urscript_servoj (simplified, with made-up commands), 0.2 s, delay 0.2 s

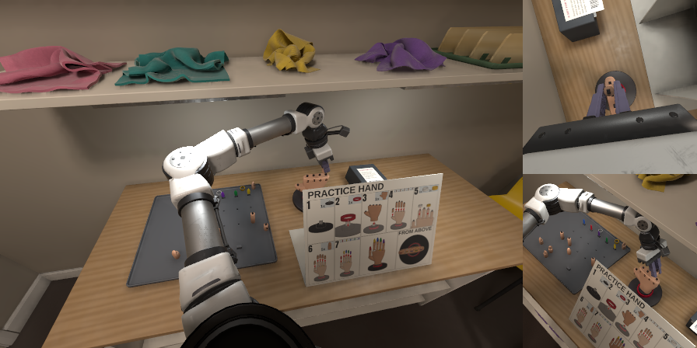R joints -21 96 85 90 74 72 23, 735 -327 187, -2 -42 -91, -100 4 1, 15. Torso joints 631. Base. Camera 252 -14 629, 73 -12 -67, -16 -99 0
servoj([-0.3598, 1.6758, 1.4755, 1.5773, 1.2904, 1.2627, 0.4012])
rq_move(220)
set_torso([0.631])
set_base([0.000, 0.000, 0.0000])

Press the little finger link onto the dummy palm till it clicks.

servoj([-0.3419, 1.6726, 1.4824, 1.5683, 1.3020, 1.2512, 0.3969])
rq_move(254)
